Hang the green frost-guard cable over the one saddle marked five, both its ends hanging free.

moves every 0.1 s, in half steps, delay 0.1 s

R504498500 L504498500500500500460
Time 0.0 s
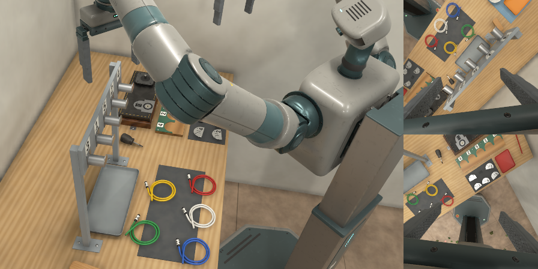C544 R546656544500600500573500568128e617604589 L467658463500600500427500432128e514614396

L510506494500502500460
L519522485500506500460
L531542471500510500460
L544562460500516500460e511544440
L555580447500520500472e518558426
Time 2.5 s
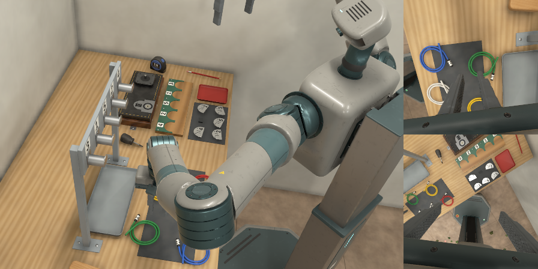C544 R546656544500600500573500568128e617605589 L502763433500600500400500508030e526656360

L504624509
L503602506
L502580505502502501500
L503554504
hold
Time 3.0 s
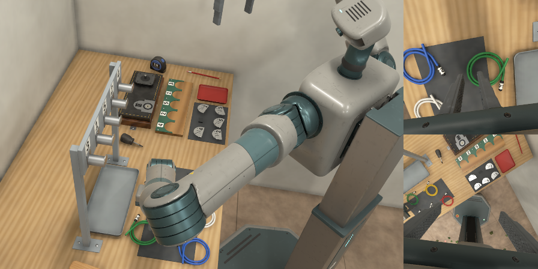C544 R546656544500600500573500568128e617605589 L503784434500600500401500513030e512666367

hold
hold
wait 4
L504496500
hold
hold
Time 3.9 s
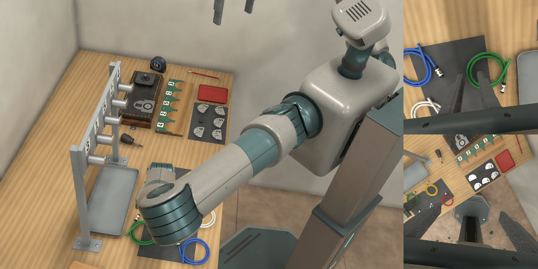C544 R546656544500600500573500568128e617605589 L503788435500600500401500513030e511668368

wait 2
L503500499
L505504498
L506508497
L507512495
L505512494
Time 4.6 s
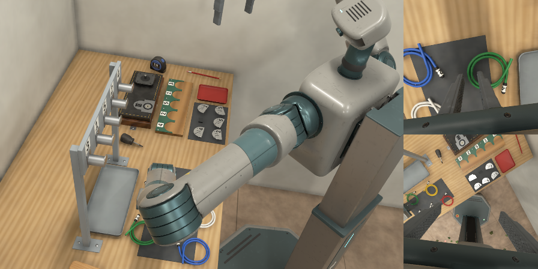C544 R546656544500600500573500568128e617605589 L503789434500600500401500513030e511668368

L505514496
L504514497
L503514499
L502514501
L502514501
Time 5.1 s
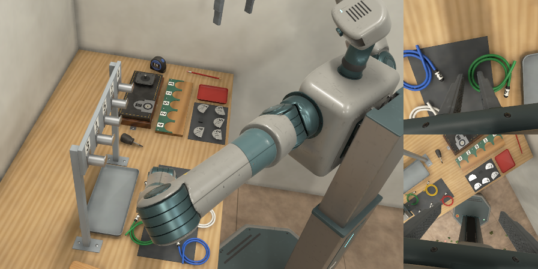C544 R546656544500600500573500568128e617605589 L503792434500600500401500513030e510670369

L504514502
L504514500
L503498499
hold
hold
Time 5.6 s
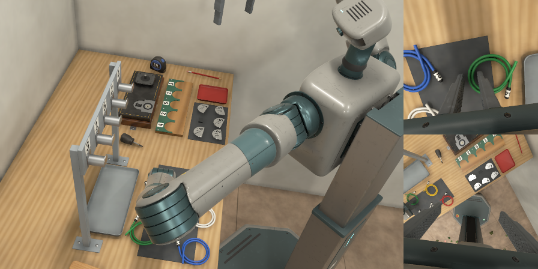C544 R546656544500600500573500568128e617605589 L503793434500600500401500513029e508671369

hold
hold
hold
L503498499500500500471
hold
hold
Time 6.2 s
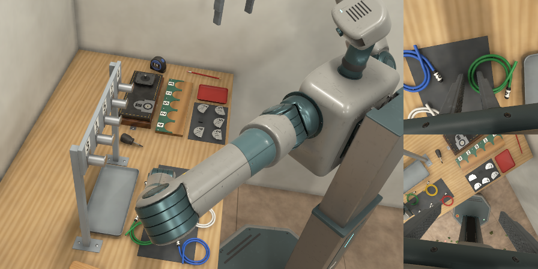C544 R546656544500600500573500568128e617605589 L503793434500600500401500513028e509670369

hold
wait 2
Le490492511
hold
Le488490514
Le488490514
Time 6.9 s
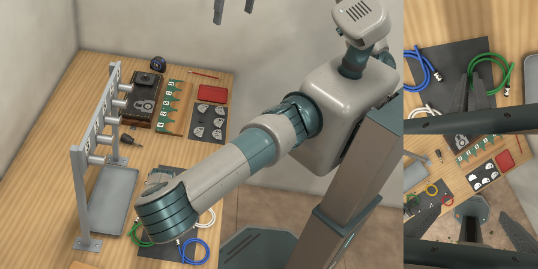C544 R546656544500600500573500568128e617605589 L504793434500600500401500513010e508669370

hold
L502496501e488488514
L499484502e495484509
L492464503499500502500e504472502
L485438503
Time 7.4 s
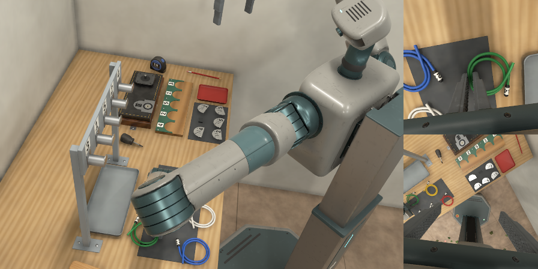C544 R546656544500600500573500568128e617605589 L503793434500600500401500513010e506667372

L477414506500502504500
L469390507
L466374509502502505500
L464362513501502507500
L467358521501500507500e550438483
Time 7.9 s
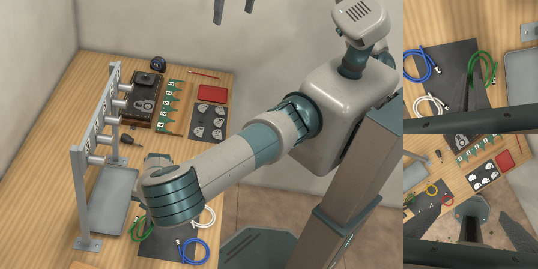C544 R546656544500600500573500568128e617605589 L498776435498600500401498514010e512656370

L469356529500500509500e542454484
L473356538500500509500
L480358546502500510500
L484358552502498510500
L486360556503498511500
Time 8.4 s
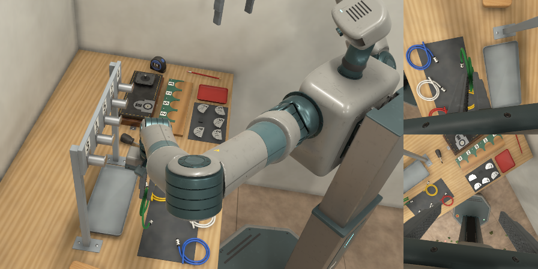C544 R546656544500600500573500568128e617605589 L492749441492600500401492514010e520646367

L486360558502496510500
L481360558502496510500
L477362560502496510500
L473364560503498511500
L469366558502498513500
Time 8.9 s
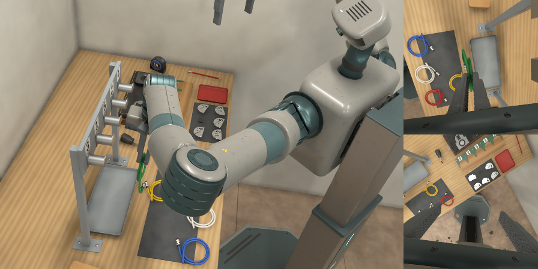C544 R546656544500600500573500568128e617605589 L488722451486599501402486512010e518644369

L470376554503498511500
L472388549502498510500
L477410540503498508500
L482430531
L489454521503498504500
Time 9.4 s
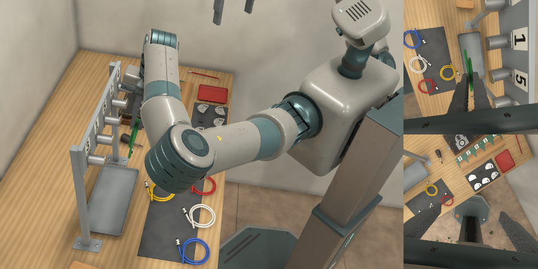C544 R546656544500600500573500568128e617604589 L482699461479598501403479511010e512638377

hold
hold
L501494503501500503500
hold
hold
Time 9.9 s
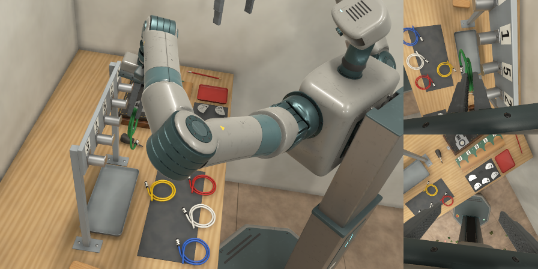C544 R546656544500600500573500568128e617604589 L480694464478598502403478510010e512633380

hold
hold
hold
L485498499
L469500499
